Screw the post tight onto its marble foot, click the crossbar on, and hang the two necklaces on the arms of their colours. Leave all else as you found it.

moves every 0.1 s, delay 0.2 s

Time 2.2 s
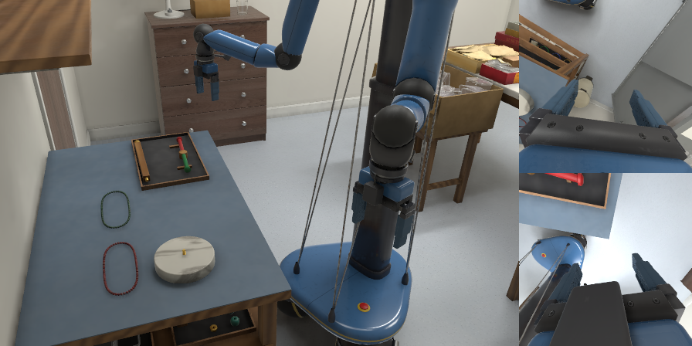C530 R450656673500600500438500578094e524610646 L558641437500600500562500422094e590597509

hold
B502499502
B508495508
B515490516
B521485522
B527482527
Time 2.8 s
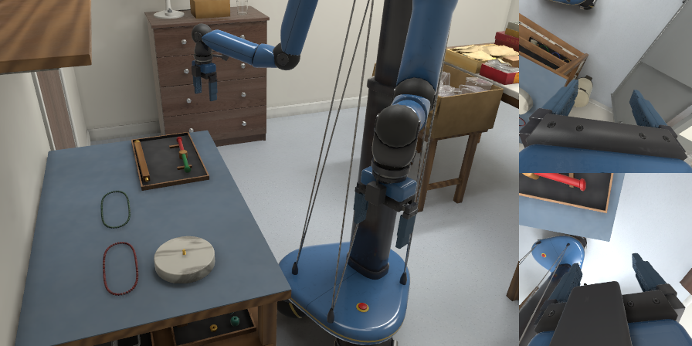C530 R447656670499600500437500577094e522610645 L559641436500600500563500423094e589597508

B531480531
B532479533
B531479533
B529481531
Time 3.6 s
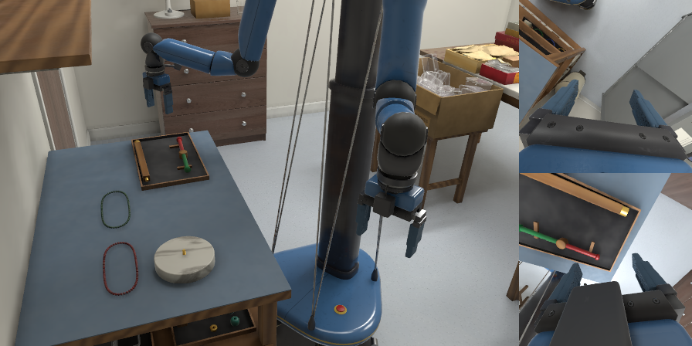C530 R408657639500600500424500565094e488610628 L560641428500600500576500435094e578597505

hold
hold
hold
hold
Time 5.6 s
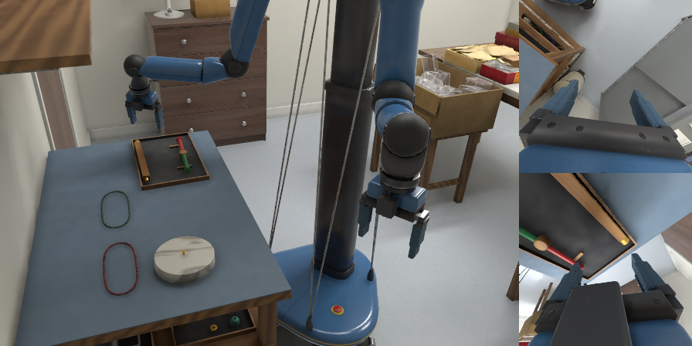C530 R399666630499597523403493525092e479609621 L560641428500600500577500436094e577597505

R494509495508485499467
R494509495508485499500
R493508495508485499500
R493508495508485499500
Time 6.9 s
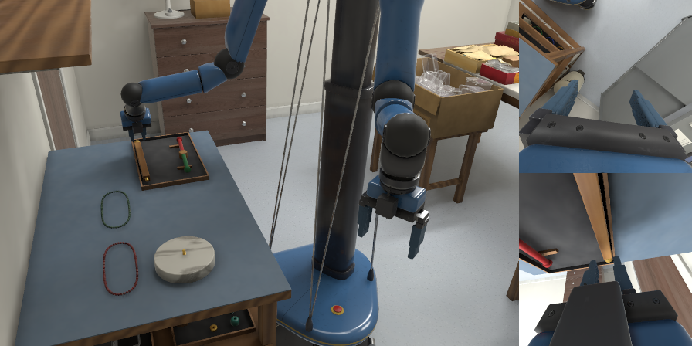C530 R390677624484587548405500468030e475607615 L560641428500600500577500436094e577597505

R499522498
R499519498
R500516499
R500513500
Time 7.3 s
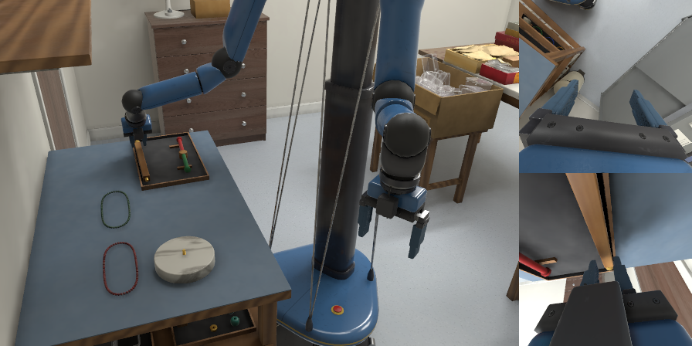C530 R390682623484587548405500468030e472606614 L560641428500600500577500436094e577597505

R501508501
R501508501499500499471
hold
hold
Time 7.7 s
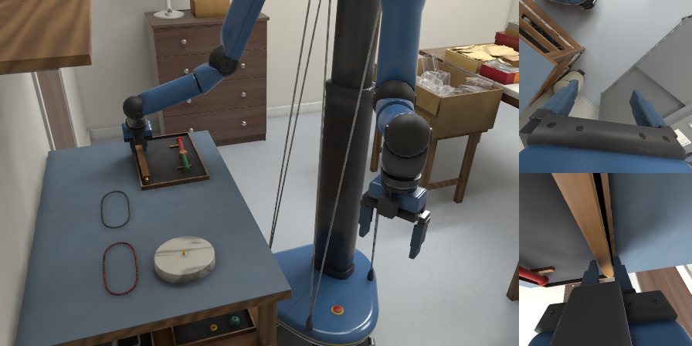C530 R390687623483586548405499468030e470605613 L561641428500600500577500436094e577597505

hold
hold
hold
hold
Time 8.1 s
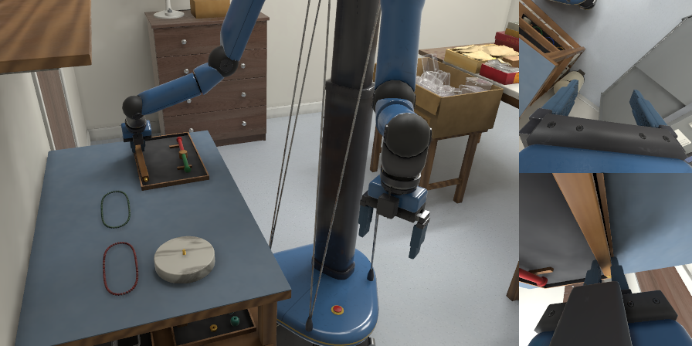C530 R389687623483587547405499468021e470605613 L561641428500600500577500436094e576597505

hold
hold
R508501491498500499500
R514494479495501500500
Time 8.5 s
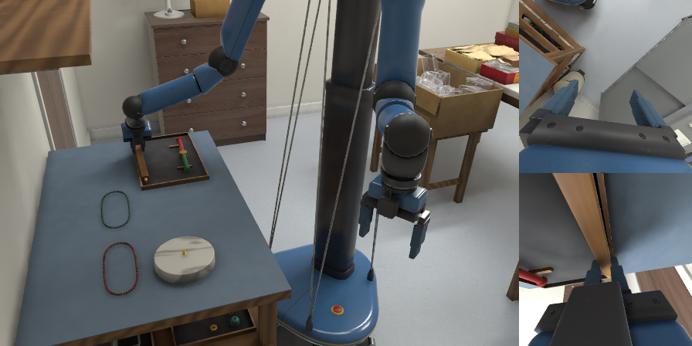C530 R389687623483587547405499468021e470605613 L561641428500600500577500436094e577597505

R517486466490502501500
R520480457487503502500
R522479452486503503500
R522480451484504503500
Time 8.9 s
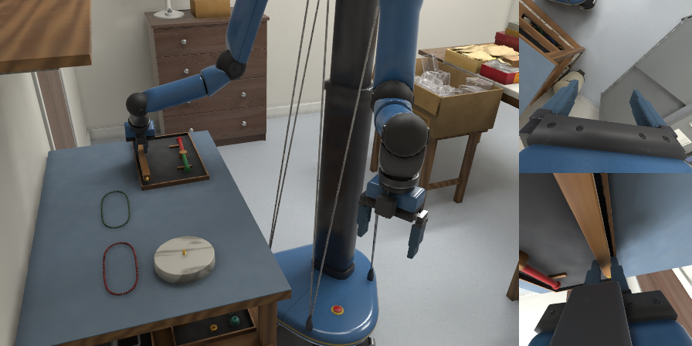C530 R395684611482591538405494471021e477608614 L560641428500600500577500436094e577597505

R521481450483505502500
R520482450483505501500
R520483449482505501500
R520483449481505501500
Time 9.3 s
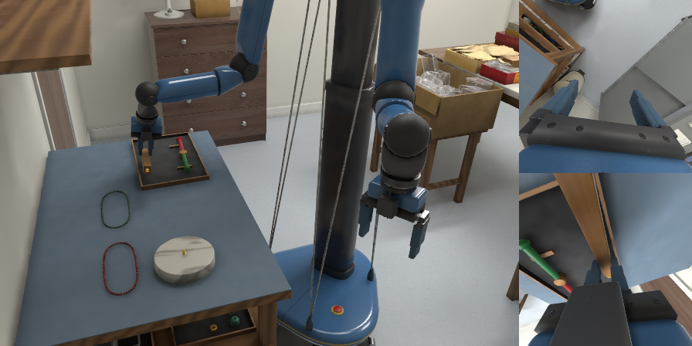C530 R404676592480596521404485478021e487610614 L561641428500600500577500436094e577597505

R519484448481505501500
R520487448482506500500
R520490447482506500500
R520492447481506500500
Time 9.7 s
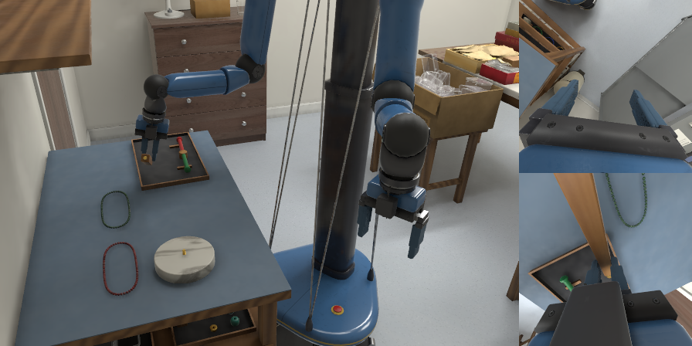C530 R412669570479598496403478491021e492611615 L560641428500600500577500436094e576597505

R520493448481506500500
R521494448481505500500
R522495448481505500500
R522495448481506500500
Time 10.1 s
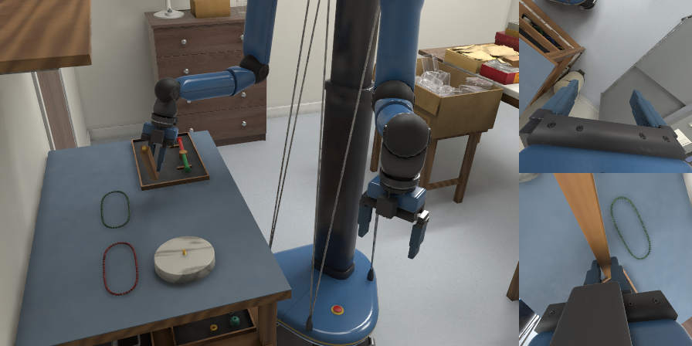C530 R421666544476592470403478508021e495611615 L560641428500600500577500436094e577597505

R523494448481505500500
R523494448481504499500
R523494448481504499500
R523494449482504499500
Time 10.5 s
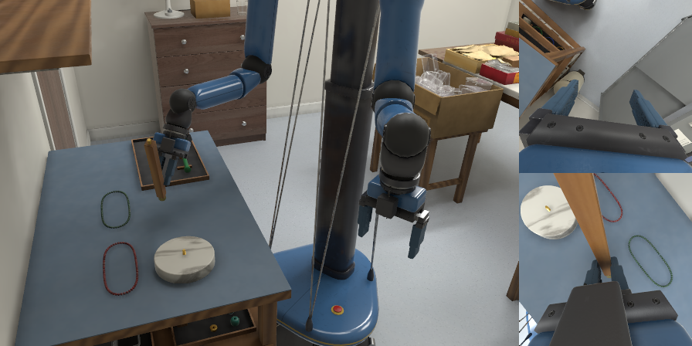C530 R431664521473581448404482521021e497611614 L560641428500600500577500436094e577597505

R524494449482503499500
R524494449482503499500
R525495449484502498500
R524496452486501498500
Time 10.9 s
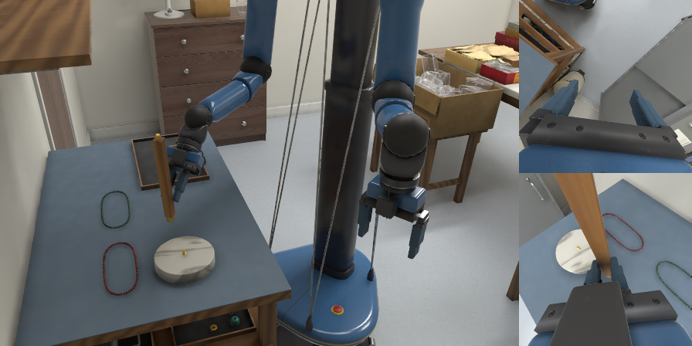C530 R441662498471565430405491531021e496611609 L560641428500600500577500436094e577597505

R520497460489501499500
R515499471492500499500
R509499485
R503499496
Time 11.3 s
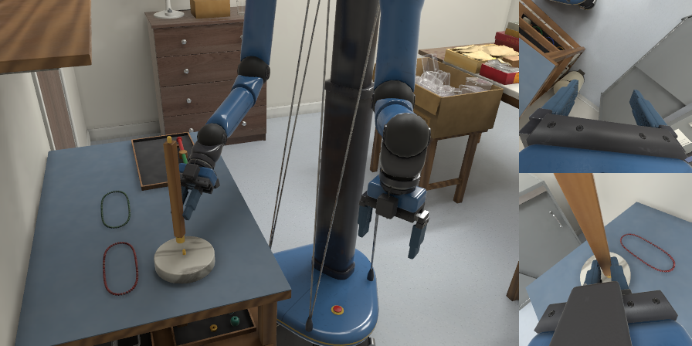C530 R450662479470552420406499534021e495609599 L560641428500600500577500436094e577597505

hold
hold
hold
hold
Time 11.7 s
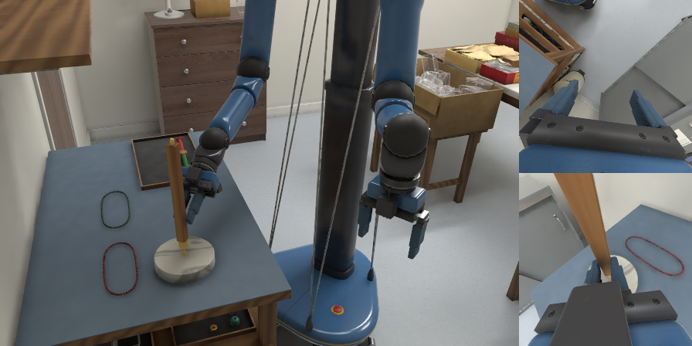C530 R452662477471550419406500534021e494608596 L560641428500600500577500436094e577597505

R500504499
R501508498
R501508499
R500506500
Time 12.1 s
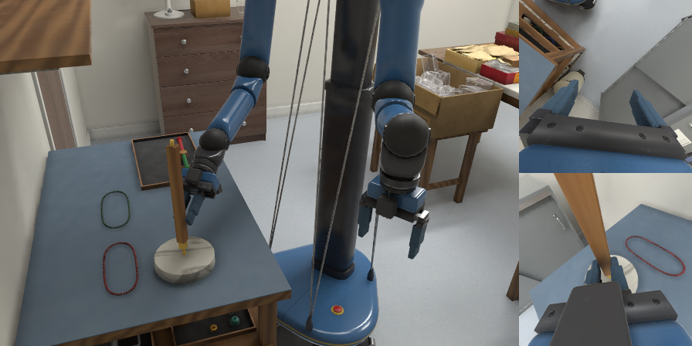C530 R452663476471550419406500534021e494607596 L560641428500600500577500436094e577597505

R500505501
R500506501
R500508501
R499505499
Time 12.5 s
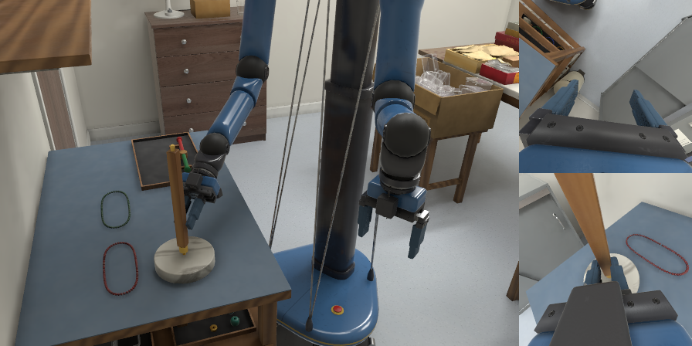C530 R452666476471550419406500534021e494607594 L560641428500600500577500436094e577597505

R500503500
hold
hold
R500501500 L484497506500495500500
R500500500500500500515 L467494512500488500500
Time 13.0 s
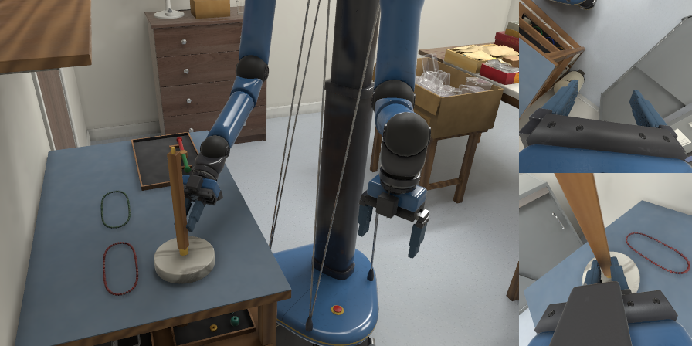C530 R452667476471550418406500534021e493607593 L560641428500600500577500436094e577597505

L456492516499483501500
R500501500501500500540 L452491518499479501460
R500508499503500499540 L450491520499475501460
R500515498504500498540 L450490519499474502460
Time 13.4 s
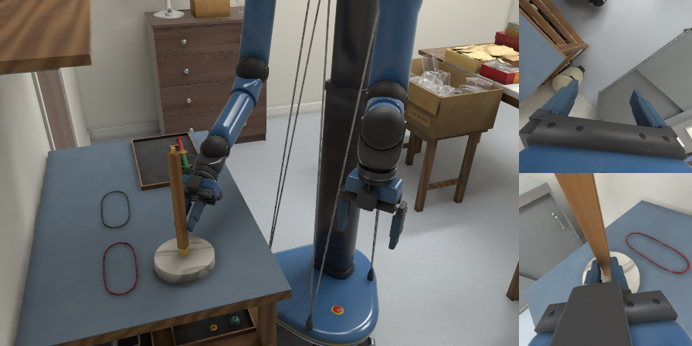C530 R452667476471550418406500534023e494607594 L548639432500600499586500449094e572598507

R499519498505500498540 L451489518500474502500
R499518498505500498527 L453488518500474502460
R499518498505500498500 L454487519500474502500
R500518498505500498500 L454485520500474501500
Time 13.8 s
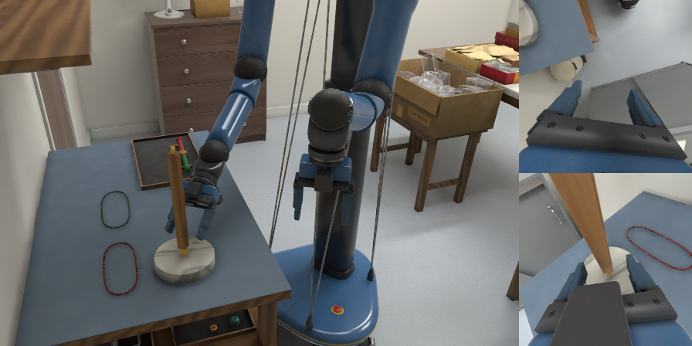C530 R452673475472555421406500534081e492605589 L526635441499600497599501486076e563598510

R500514499504500499500 L454484520500473501500
R500510500 L455485521501473501500
R500508500501500500500 L455486521501474501500
R500506500 L454487521501474501500
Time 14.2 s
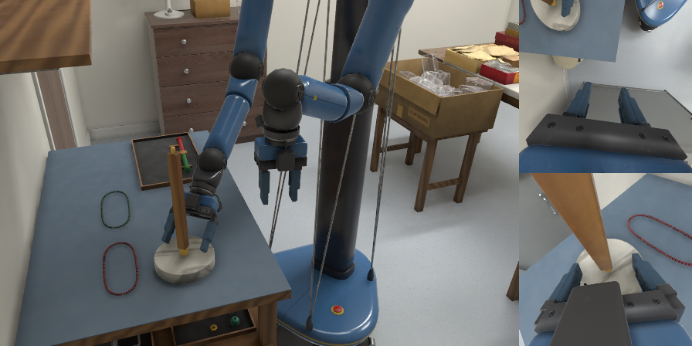C530 R451681475473561425406500534094e489601581 L505628450498600496596503527050e554595512

R500506500 L453488521501474501500
R500506501 L452489521502474501500
L451491521502474501500
R500506503502500499500 L451492521501474500500
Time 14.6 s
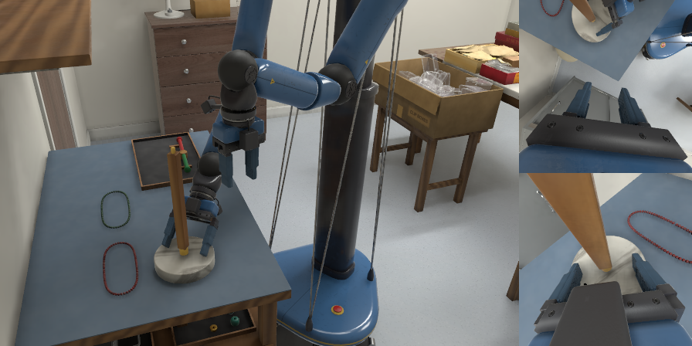C530 R451683474473561425406500534094e488599577 L485623459499600497578503562050e542588512

L451493521501476500500
L453495519501479500500
L462500515501485500500
L475503510501491500500
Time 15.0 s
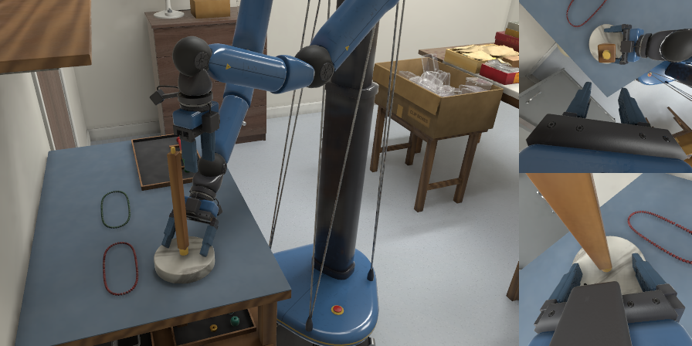C530 R451683474473561425406500534094e488598577 L463619469500600499549501587050e528578514

R502506502 L488503504
L497501500500499501500
hold
hold
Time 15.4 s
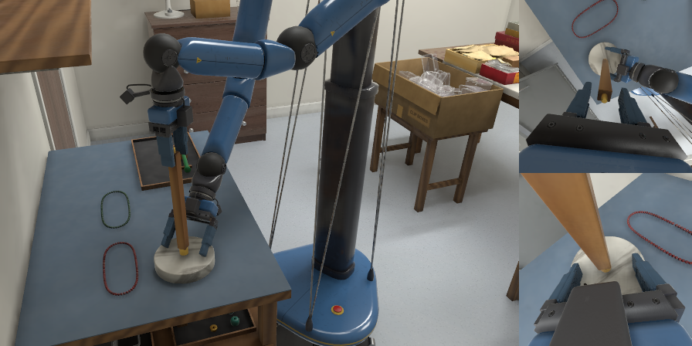C530 R451683474473560425406500534094e488598577 L451619475501600500534500594050e520568514

hold
hold
L498501498
L497501497
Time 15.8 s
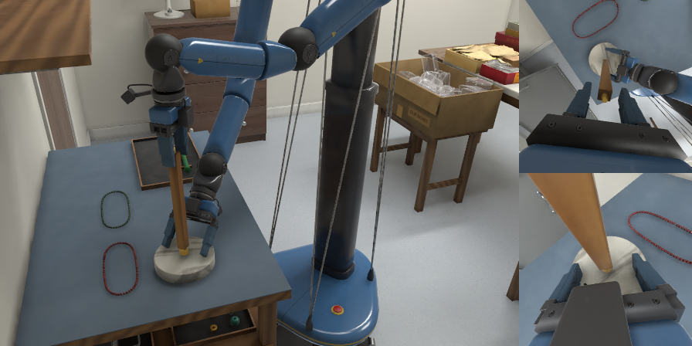C530 R451683474473561425406500534094e488598577 L452619475500600500534500594050e520569515

hold
hold
hold
hold
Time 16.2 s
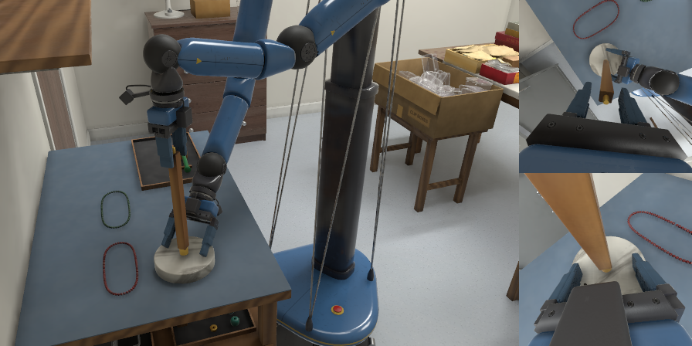C530 R451683474473560425406500534094e488598577 L451619474500600500534500594050e520568514

L500500500500500500460
L499500500500500500460
L499501499500500500460
L499501499500500500460
L500501499500500500473
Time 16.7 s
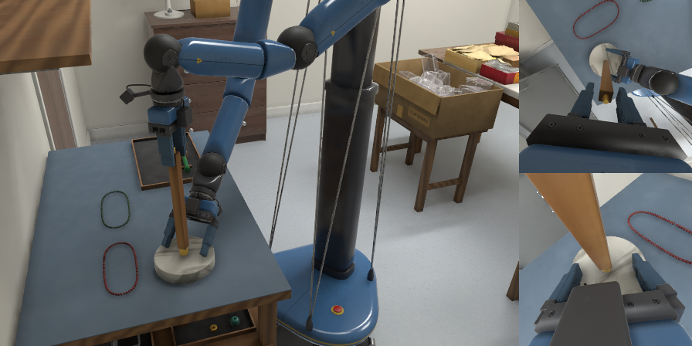C530 R451683474473561425406500534094e488598577 L451619474500600500534500594035e520568514

hold
L499501498500513500500
L499501499500535500500
L499501499500550500500
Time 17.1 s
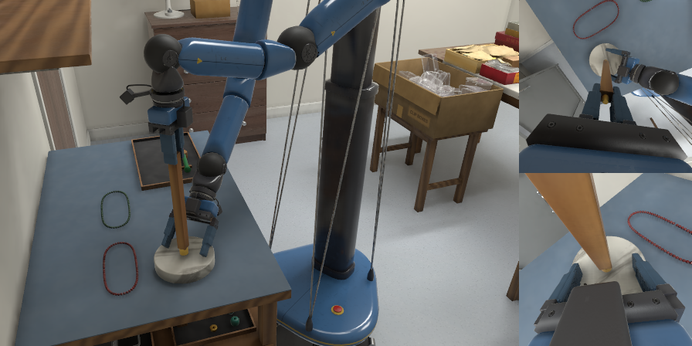C530 R451683474473561425406500534094e488598577 L451619474500600500537500593022e520569514

L499501499500555500500
L500501499500556500500
L500501499500556500500
L499501499500555500500
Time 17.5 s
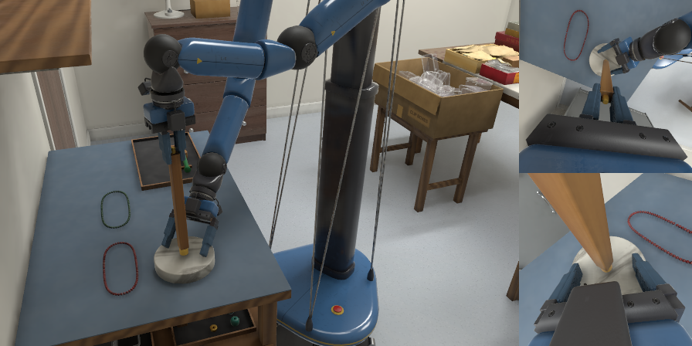C530 R451683474473561425406500534094e488598577 L451619474500600500590500543021e520568514

L500501499500556500500
L500501499500556500500
L500501499500556500500
L500501499500555500500
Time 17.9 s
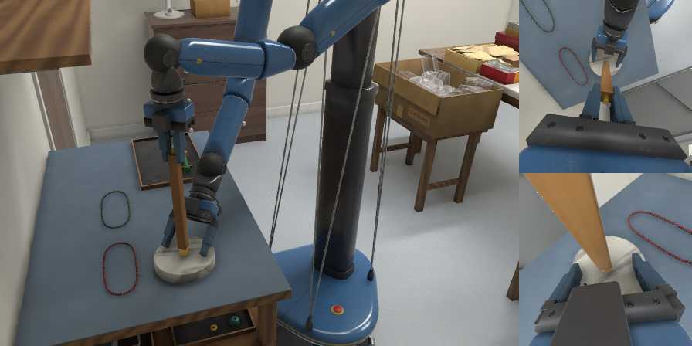C530 R451683474473561425406500534094e488598577 L451619474500600500595500470021e520568514

L500501499500555500500
L500501499500556500500
L500501498500556500500
L500501498500556500500
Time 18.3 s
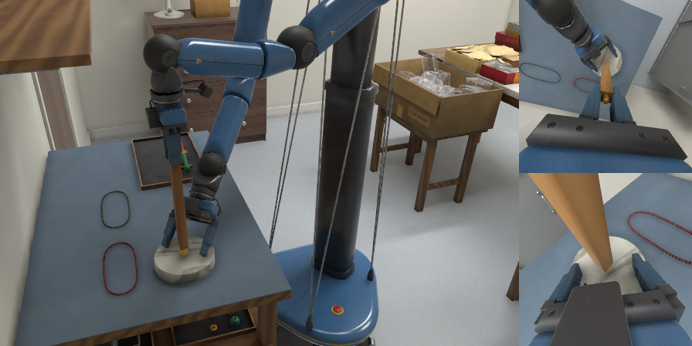C530 R451683474473560425406500534094e488598577 L451619474500600500529500404021e520568514

L500501498500555500500
L500501498500555500500
L500501498500556500500
L500501498500556500500
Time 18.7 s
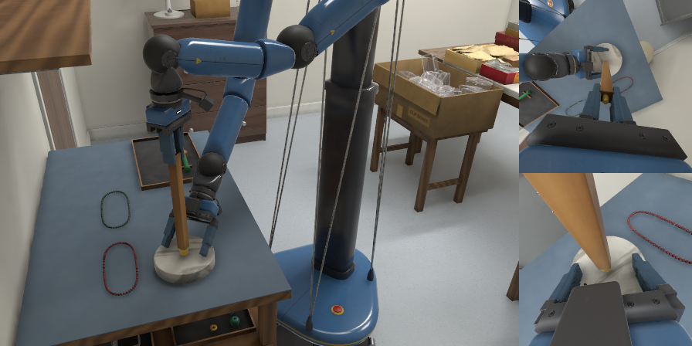C530 R451683474473561425406500534094e488598577 L451619474500600500457500410021e520568514

L500501498500555500500
L500501498500555500500
L500501498500556500500
L500501498500543500500
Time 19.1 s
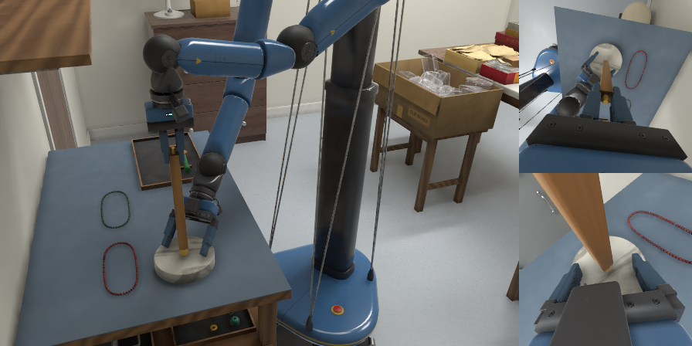C530 R451683474473561425406500534094e488598577 L451620475500600500401500484021e520568514

L500501498500520500500
L500501498500505500500
hold
hold
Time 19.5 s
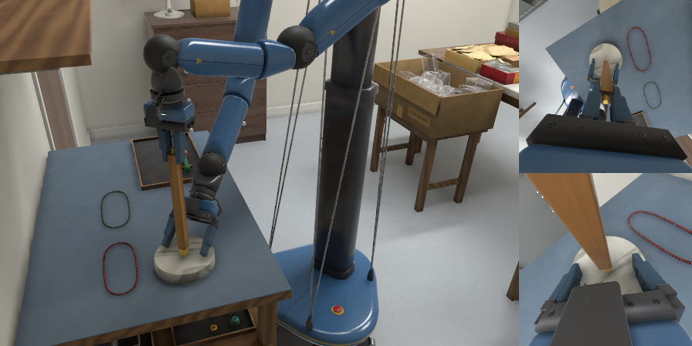C530 R451683474473561425406500534094e488598577 L451620475500600500406500534021e520568514

L500501498500499500521
hold
hold
hold
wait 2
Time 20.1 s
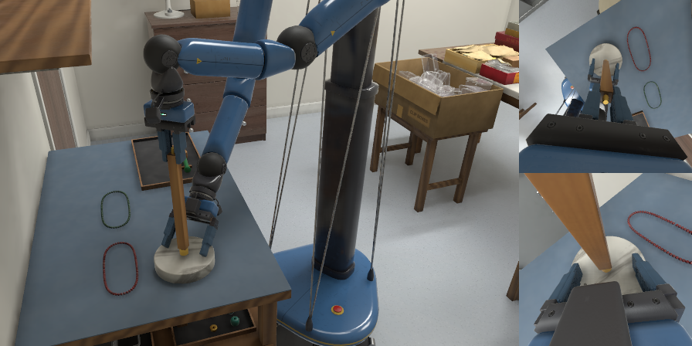C530 R451683474473561425406500534094e488598577 L451620475500600500406500534022e520568514

L499500499500487500500
L498500499500465500500
L499500500500450500500
L499500500500445500500
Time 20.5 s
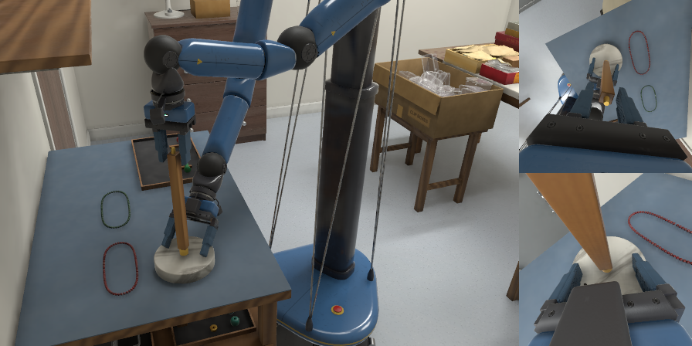C530 R451683474473561425406500534094e488598577 L451620474500600500402500518042e520568514

L499501499500444500500
L499501499500444500500
L500500499500444500500
L500500499500445500500
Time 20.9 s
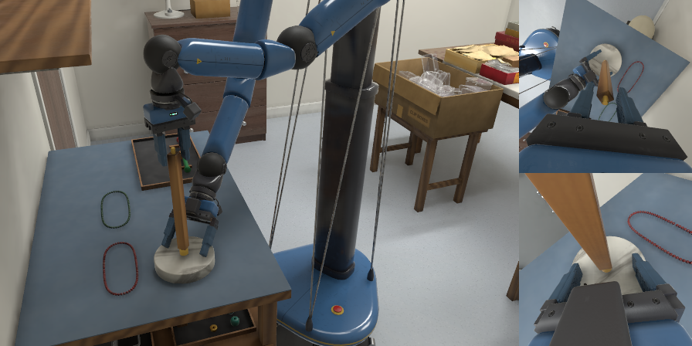C530 R451683474473561425406500534094e488598577 L451620474500600500415500448042e520568514

L499501499500445500500
L499501499501444500500
L499500499501444500500
L500500499500444500500
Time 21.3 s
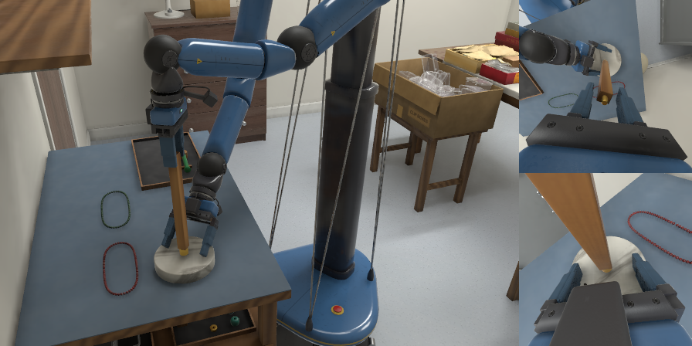C530 R451683474473561425406500534094e488598577 L451620474500600500494500400042e520568514

L500501500500445500500
L499501500500445500500
L499501499500444500500
L499500499500444500500
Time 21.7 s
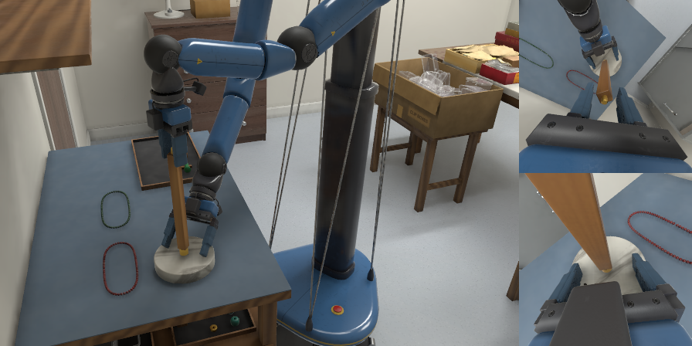C530 R451683474473561425406500534094e488598577 L451620474500600500571500430042e520569514

L499501499500444500500
L499501499500444500500
L500500499500445500500
L500500499500445500500
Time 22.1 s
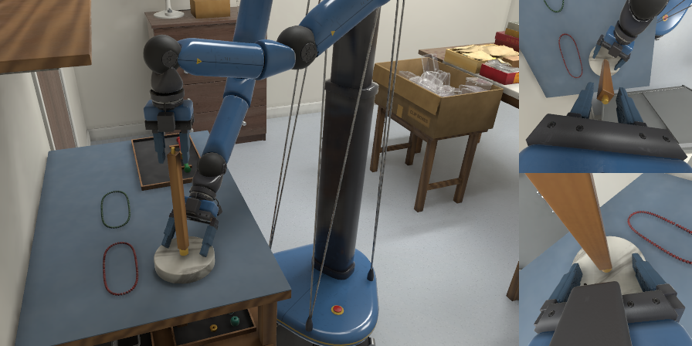C530 R451683474473561425406500534094e488598577 L451620474500600500600500509042e520568514

L499501499500444500500
L499501499500444500500
L499500499500457500460
L499500499500480500460
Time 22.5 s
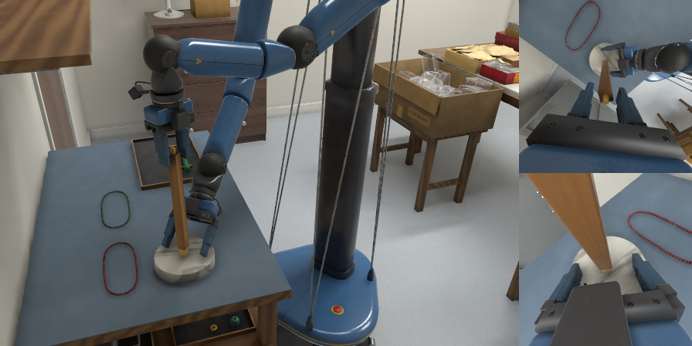C530 R451683474473561425406500534094e488598577 L451620474500600500559500581042e520568514

L499500499500495500460
hold
L500501499500500500467
hold
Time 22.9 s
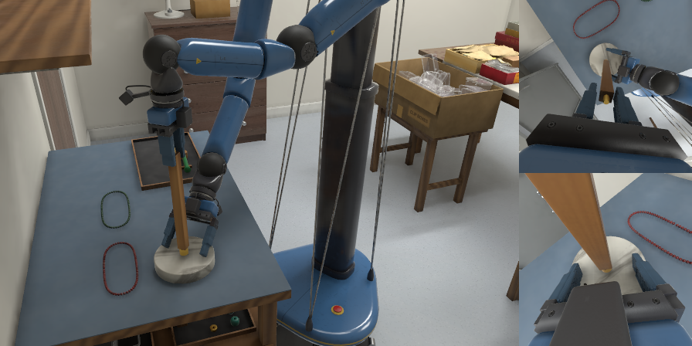C530 R451683474473561425406500534094e488598577 L451620474500600500533500594026e519568514

hold
hold
L499501499500513500500
L499501499500536500500
L499501499500551500500
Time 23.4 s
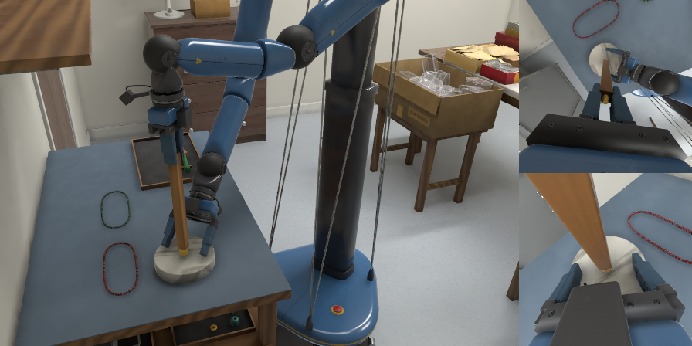C530 R451683474473561425406500534094e488598577 L451620474500600500533500594021e520568514

L499501499500555500500
L500501499500555500500
L500501499500556500500
L499501499501556500500
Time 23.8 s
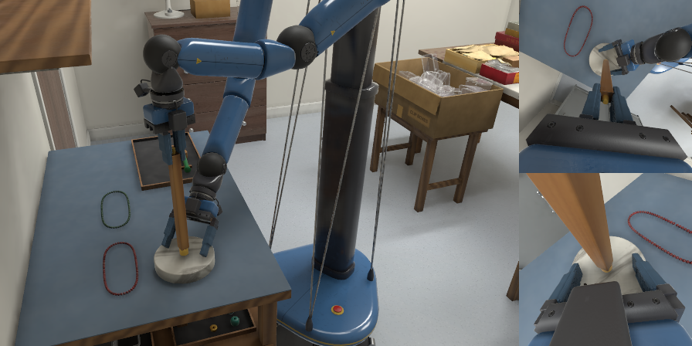C530 R451683474473561425406500534094e488598577 L451620474500600500579500561021e520568514

L500501499501556500500
L500501499500556500500
L500501499500556500500
L500501499500556500500
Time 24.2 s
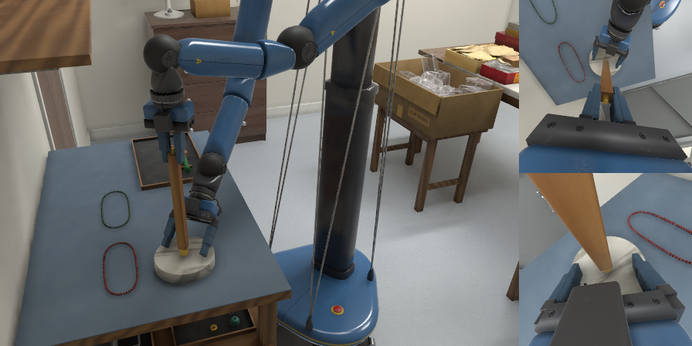C530 R451683474473561425406500534094e488598577 L451620474500600500598500480021e520569514

L500501499500555499500
L500501499500555499500
L500501499500556499500
L500501498500556499500
